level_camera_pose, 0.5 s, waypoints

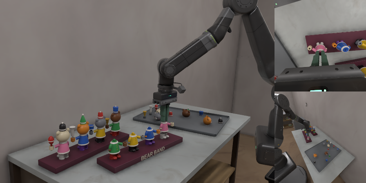R 124 347 1084, 0 100 0, -70 0 -72, 7. Base. Camera 458, 0 21 98, 100 -2 0
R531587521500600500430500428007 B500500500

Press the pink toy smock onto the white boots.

R531589521500600500430500428000
